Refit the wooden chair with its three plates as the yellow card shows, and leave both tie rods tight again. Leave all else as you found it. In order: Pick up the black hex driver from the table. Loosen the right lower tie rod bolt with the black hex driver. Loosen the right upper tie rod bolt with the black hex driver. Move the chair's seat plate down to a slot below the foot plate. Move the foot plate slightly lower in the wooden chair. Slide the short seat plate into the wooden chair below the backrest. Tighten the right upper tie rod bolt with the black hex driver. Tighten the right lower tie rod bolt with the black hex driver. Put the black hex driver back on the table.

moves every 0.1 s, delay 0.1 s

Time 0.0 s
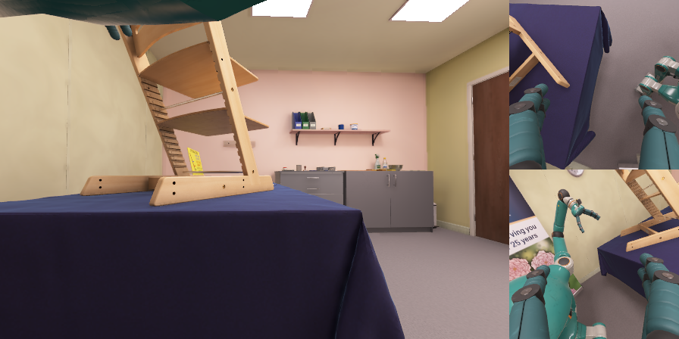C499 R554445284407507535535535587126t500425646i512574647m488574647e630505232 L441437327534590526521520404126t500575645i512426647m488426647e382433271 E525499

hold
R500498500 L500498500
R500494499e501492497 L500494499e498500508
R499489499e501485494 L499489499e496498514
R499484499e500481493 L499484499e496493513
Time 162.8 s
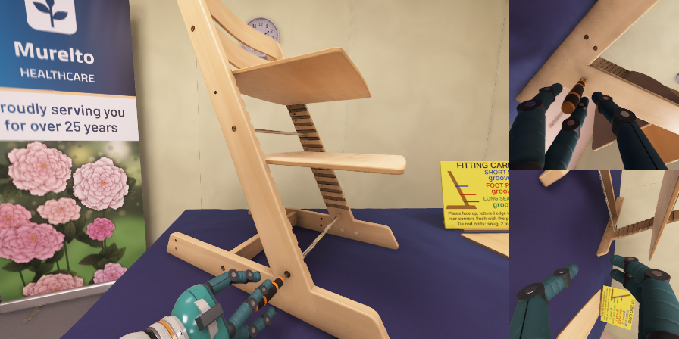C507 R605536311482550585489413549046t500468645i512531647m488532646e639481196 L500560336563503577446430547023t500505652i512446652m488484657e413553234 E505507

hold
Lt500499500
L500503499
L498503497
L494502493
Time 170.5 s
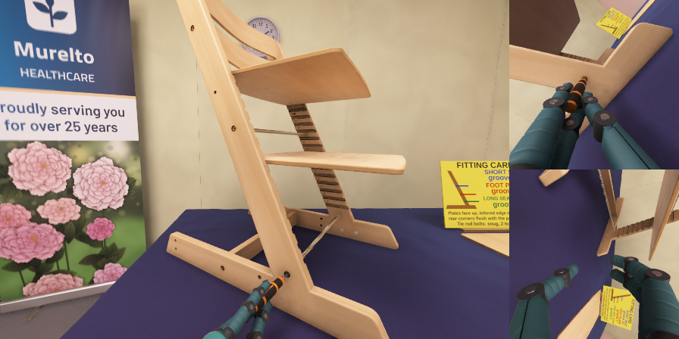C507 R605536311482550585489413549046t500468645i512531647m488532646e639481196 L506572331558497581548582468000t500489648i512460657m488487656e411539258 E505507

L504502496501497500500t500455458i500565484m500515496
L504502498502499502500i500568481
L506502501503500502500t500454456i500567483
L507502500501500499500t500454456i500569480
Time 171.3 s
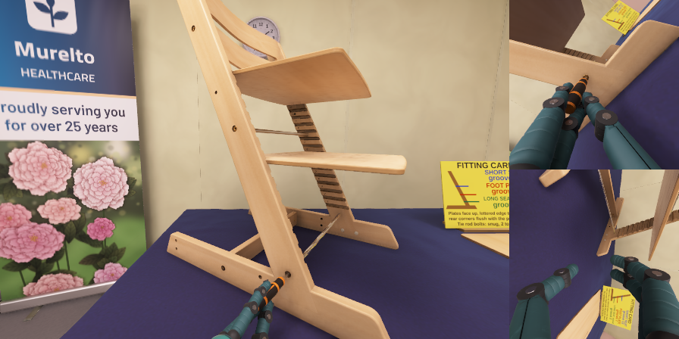C507 R605536312482550585489413549046t500468645i512531647m488532646e639481196 L507572331554496584552580471000t500489648i512460657m488488656e413541257 E505507

L506502500501500501500t500454451i500570480
Lt500455451i500571478
Li500570480
L505502500500501500500t500455450i500571478
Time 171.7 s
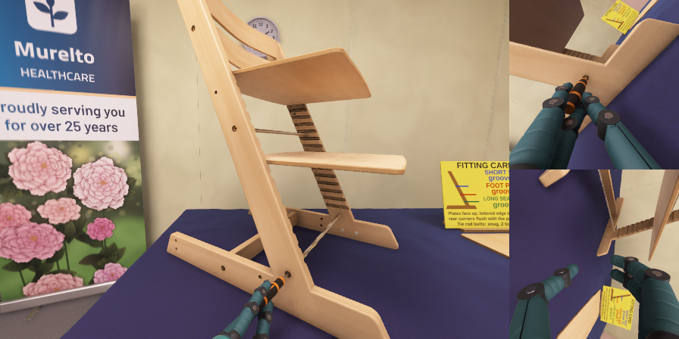C507 R605536312482550585489413549046t500468645i512531647m488532646e639481196 L507572331554496584551581472000t500489648i512460657m488488656e413541257 E505507

L504501501498503497500i500570480m500515496
L504501501496505494500t500455450i500571478
L504501501495503492500t500456451i500569480
L505501501495501492500i500571478
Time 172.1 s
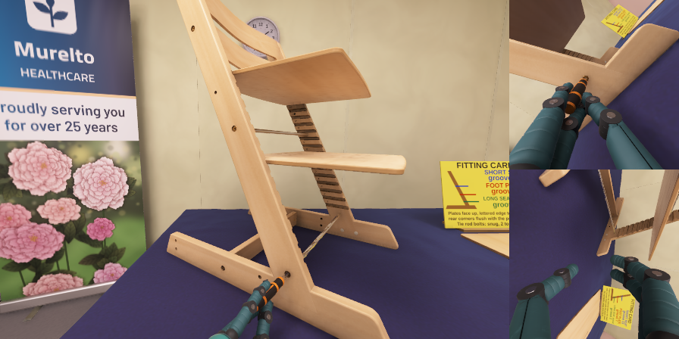C507 R605536312482550585489413549046t500468645i512531647m488532646e639481196 L506572331557496582553578468000t500489648i512460657m488488656e412540257 E505507

L505501501496501494500t500457454i500569479
Lt500456452i500570478m500514497
L504502501t500457455
Li500569479m500513497
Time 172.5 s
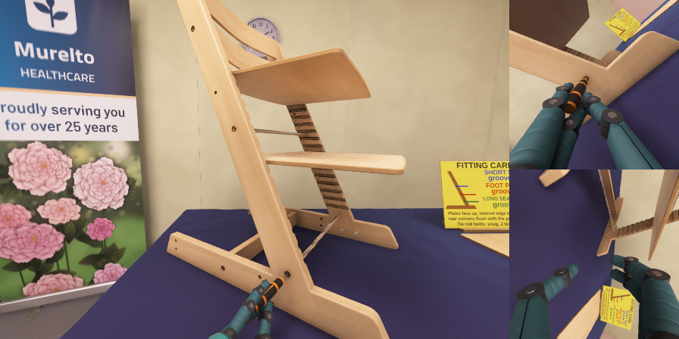C507 R605536312482550585489413549046t500468645i512531647m488532646e639481196 L507572331556495583558573464000t500489648i512461657m488488656e412541257 E505507

L504502501499502498500t500456453m500515496
L503502502496503495500t500458457
L503501502494504492500t500456454m500514497
L503501502494504490500t500460460m500511497
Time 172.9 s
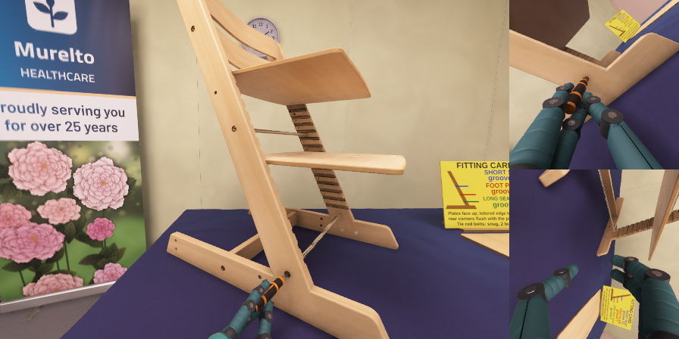C507 R605536312482550585489413549046t500468645i512531647m488532646e639481196 L507572331557495582560571462000t500489648i512461657m488488656e412540257 E505507

L503501502494502490500t500459460m500510498e503497504
L503502502495501493500t500458459m500510498
Lt500461462m500508498
Lt500460462m500510498
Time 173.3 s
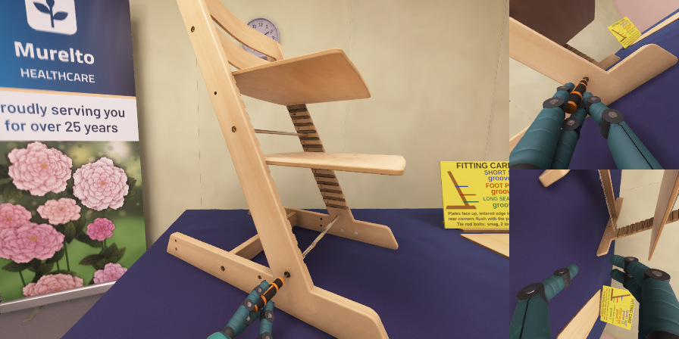C507 R605536312482550585489413548046t500468645i512531647m488532646e639481196 L507572330558496581565562457000t500489648i512462657m488487657e412540257 E505507

Lm500506498
Lt500459461m500501500
L503502503497502494500t500462464m500499500
L503501503494502491500t500460462
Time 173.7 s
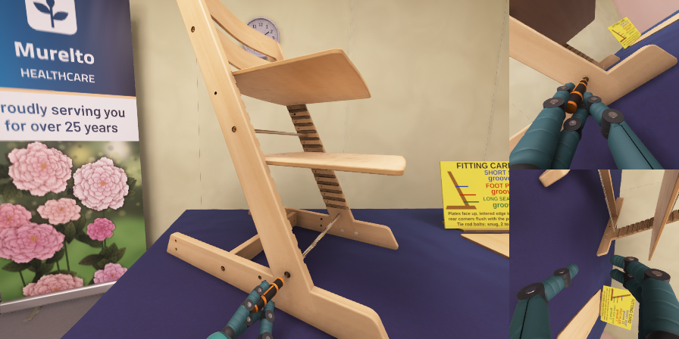C507 R605536312482550585489413549046t500468645i512531647m488532646e639482196 L507572331558496581566562456000t500490648i512463657m488487657e412540257 E505507

L503501503493502489500t500461463
L502502502494501489500t500464467
L502502502t500465468m500502500
L502503502t500464468m500501500
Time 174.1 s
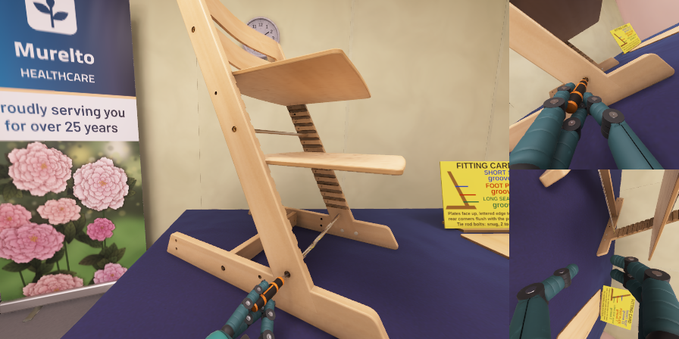C507 R605536312482550585489413548046t500468645i512531647m488532646e639482196 L508571330559495581571551451000t500490648i512463657m488486657e412540257 E505507

L502503502498501496500t500464467
Lm500501499
L502503502498501496500
L503502502496501493500
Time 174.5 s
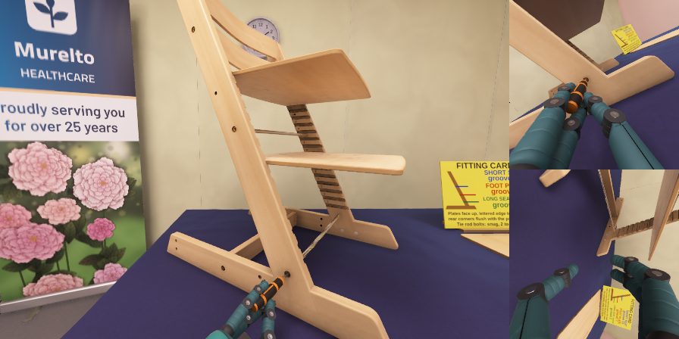C507 R605536312482550585489413549046t500468645i512531647m488532646e639481196 L508571330559495581572550451000t500490648i512464657m488487657e412540257 E505507

L503501502493501490500m500501500
L504501502492501489500m500501500
L503502502493501489500t500464468m500502500
L503502502495501491500
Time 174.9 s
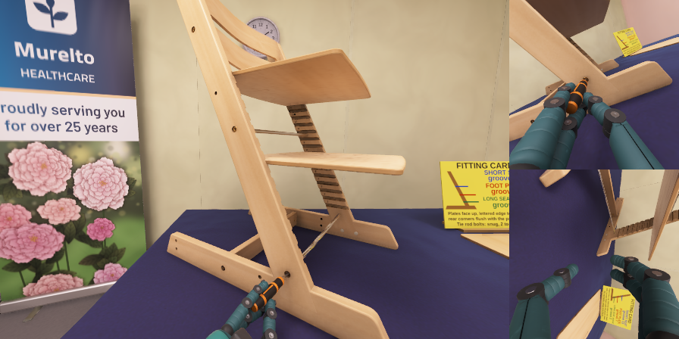C507 R605536312482550585489413548046t500468645i512531647m488532646e639481196 L508570330559496581575541448000t500490648i512463657m488488656e412540257 E505507

hold
Lm500501500
hold
hold
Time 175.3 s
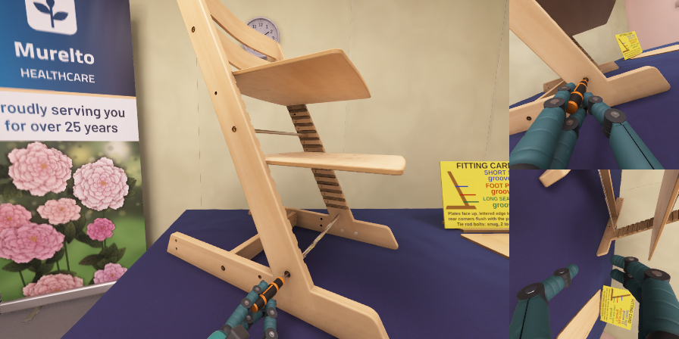C507 R605536312482550585489413548046t500468645i512531647m488532646e639481196 L508570330558495581577535447000t500490648i512464657m488488656e412541256 E505507

L503502502496500494500m500503499
L503502502493500490500m500504499
L504502502492501488500m500503499
L503502502493501489500m500501500
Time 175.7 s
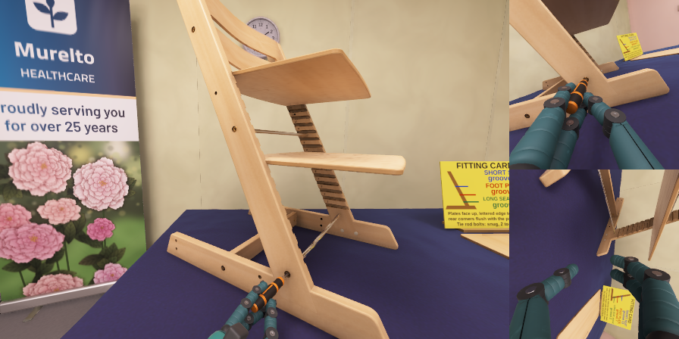C507 R605536312482550585489413548046t500468645i512531647m488532646e639481196 L508570330558496581579529446000t500490648i512464657m488488656e412541256 E505507

L503502503495501492500m500501500
L503503503
Lm500500499
Lm500501500
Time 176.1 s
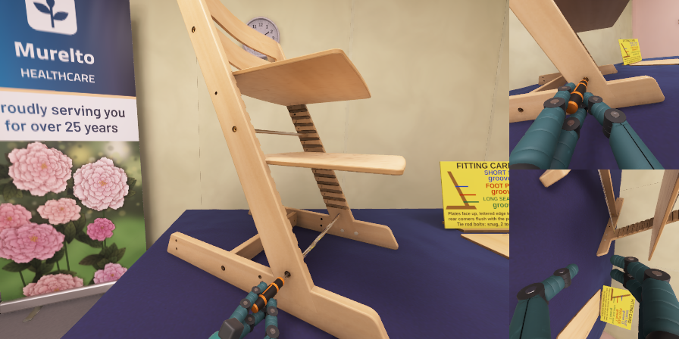C507 R605536312482550585489413548046t500468645i512531647m488532646e639481196 L509569330558495581580520444000t500490648i512464657m488487657e412541255 E505507

L503503503498500496500m500498500
L503502503494500491500m500499500
L503501502490500486500t500464468m500502499e504501501
L504501502489500483500m500505499
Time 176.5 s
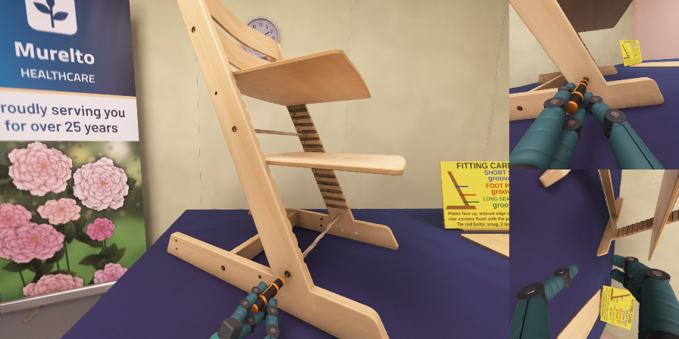C507 R605536312482550585489413548046t500468645i512531647m488532646e639481196 L509569330558495582581515444000t500491648i512464657m488486657e412542255 E505507

L504501502489501482500m500499500
L504500502488501482500m500503499
L503501502489500484500m500496501
L503502503493500490500m500500499
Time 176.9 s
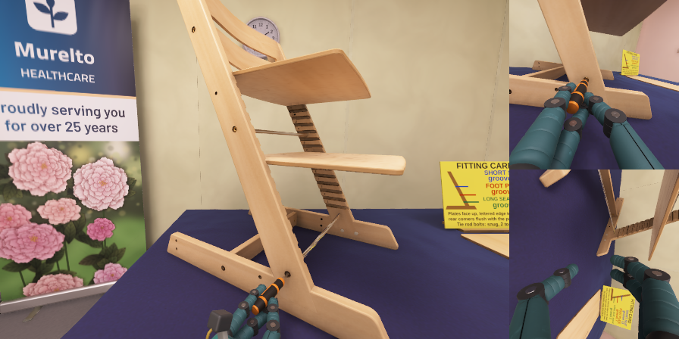C507 R605536312482550585489413548046t500468645i512531647m488532646e639482196 L509568330557494582581487443000t500491648i512464658m488488656e412542254 E505507

Lm500493501
L503503503498500498500m500497500
Lm500496500
L503504503m500495501
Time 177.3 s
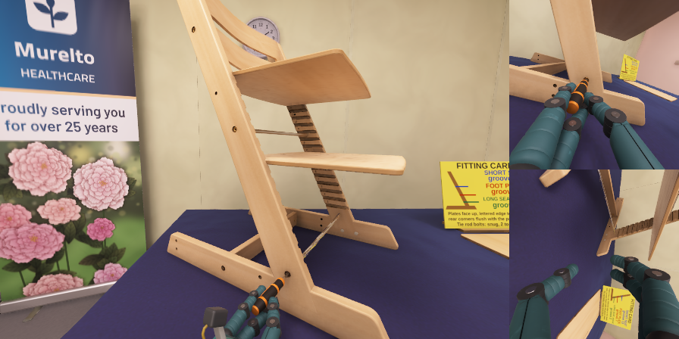C507 R605536312482550585489413548046t500468645i512531647m488532646e639482196 L509567330556495582580477444000t500491648i512464658m488487657e412543253 E505507

L503504503499500498500m500489501
L503502503495500493500m500493501
L503501503491500487500m500491501
L503501503489500484500t500464468m500490501
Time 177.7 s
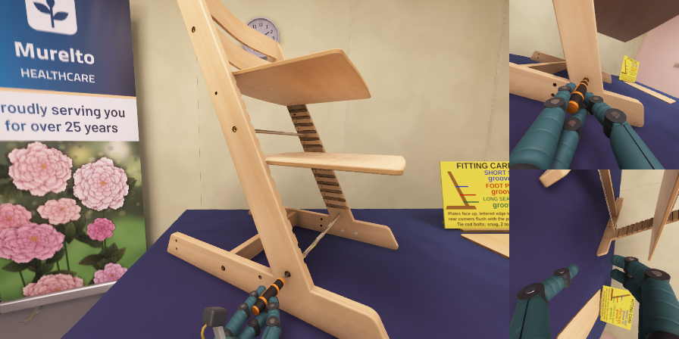C507 R605536312482550585489413548046t500468645i512531647m488532646e639482196 L509567330556494583579472445000t500491648i512464658m488487657e412543253 E505507

L502501503489500484500m500488501e503502500
L502501503488500484500m500487501
L502501504489500485500m500487501
L502502503493500490500m500486501
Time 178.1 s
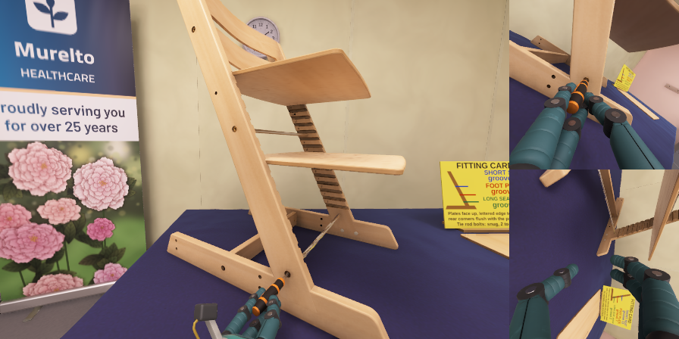C507 R605536312482550585489413549046t500468645i512531647m488532646e639481196 L509566330555495583569447451000t500491648i512464658m488486657e412544252 E505507

Lm500485501
L503504503m500484501
Lt500464469
hold
L502503503496500496500
L501501504494500492500
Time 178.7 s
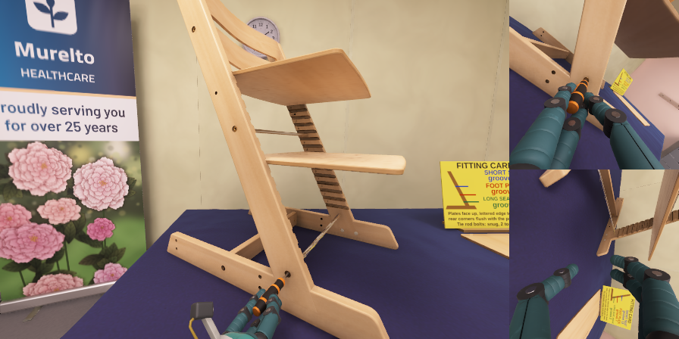C507 R605536312482550585489413548046t500468645i512531647m488532646e639481196 L509565330555495583565439454000t500491648i512464658m488486657e412544251 E505507

L501501504493500491500
L502502504493500491500
L502502504
L502503503
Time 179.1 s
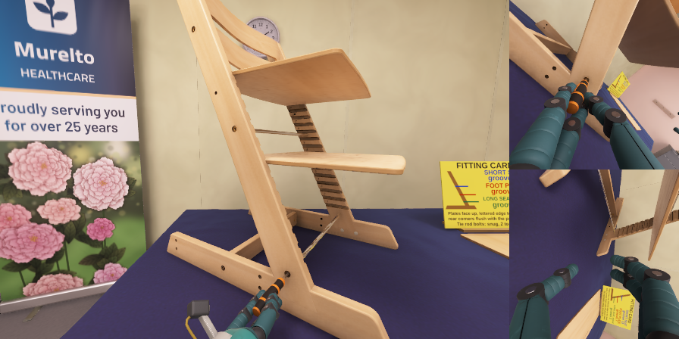C507 R605536312482550585489413548046t500468645i512531647m488532646e639481196 L509564330555496583557429459000t500491648i512464658m488486657e412545250 E505507

hold
L502503503499499499500
hold
hold
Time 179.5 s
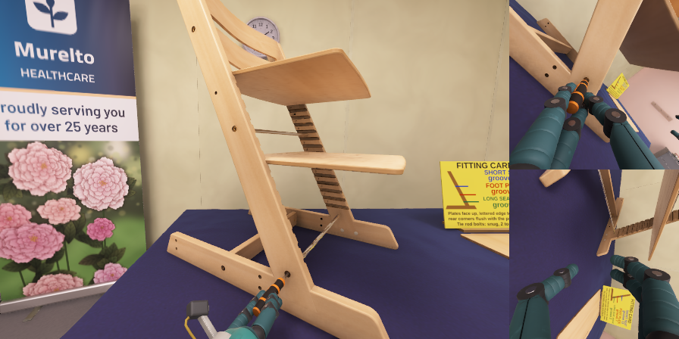C507 R605536312482550585489413548046t500468645i512531647m488532646e639481196 L508564330555496584556428460000t500491648i512464658m488486657e412545250 E505507

L501502504497500496500
L501501504494500492500
L501501504493500491500t500465469
L501502504494500491500e502500501
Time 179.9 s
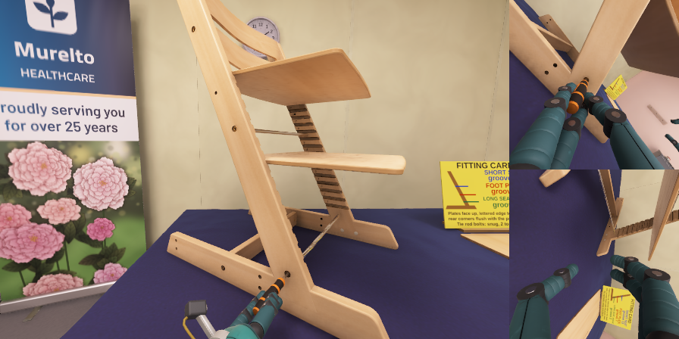C507 R605536312482550585489413548046t500468645i512531647m488532646e639481196 L508564330555496584551422463000t500491648i512464658m488486657e412545250 E505507

L501502504496500494500
Lt500465470
hold
hold
L501502504495499493500
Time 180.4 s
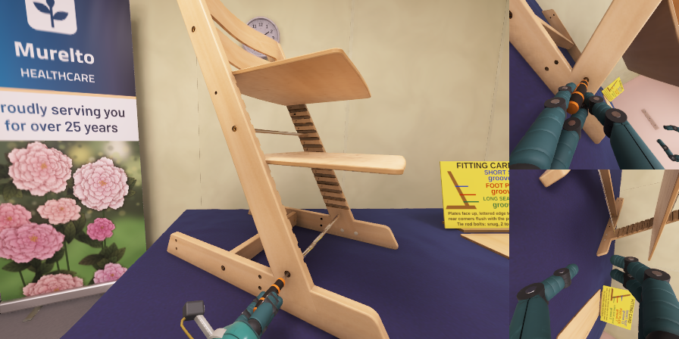C507 R605536312482550585489413548046t500468645i512531647m488532646e639481196 L508563330555496584546417467000t500491648i512464658m488486657e411545250 E505507

L501501504491499487500
L500501505489500484500
L500502505489500484500
L500502505489500484500
